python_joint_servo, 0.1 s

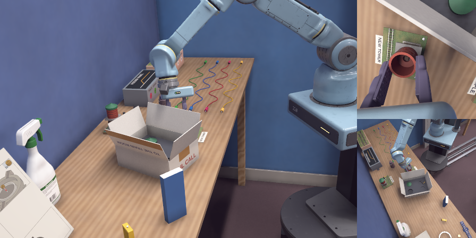R joints 8 48 -2 85 15 60 53, 651 -30 88, 6 37 -93, 99 -16 0, 37. Torso joints 470. Base. Camera 928 1112 642, -23 -87 -44, -95 29 -8
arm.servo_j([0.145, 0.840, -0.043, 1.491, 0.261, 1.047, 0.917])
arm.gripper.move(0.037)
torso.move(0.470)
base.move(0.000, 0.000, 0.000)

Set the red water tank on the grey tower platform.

arm.servo_j([0.142, 0.837, -0.047, 1.491, 0.260, 1.040, 0.920])
arm.gripper.move(0.047)
